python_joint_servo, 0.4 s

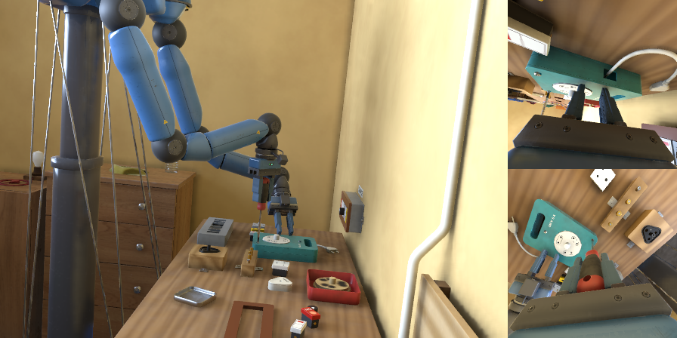R joints -36 18 92 1 -110 -104, 450 53 188, -1 1 -100, -65 -76 0, 33. L joints 16 13 63 46 -80 -100, 528 177 60, 20 -68 -70, 96 28 0, 29. Torso joints 830. Base. Camera 576 -1520 489, -10 99 -14, 99 11 9
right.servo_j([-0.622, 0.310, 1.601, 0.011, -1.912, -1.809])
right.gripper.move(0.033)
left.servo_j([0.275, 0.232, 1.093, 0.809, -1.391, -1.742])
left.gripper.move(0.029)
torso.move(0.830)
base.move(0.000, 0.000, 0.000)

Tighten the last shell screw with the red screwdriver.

right.servo_j([-0.622, 0.306, 1.597, 0.010, -1.899, -1.324])
right.gripper.move(0.000)
left.servo_j([0.273, 0.233, 1.086, 0.807, -1.386, -1.744])
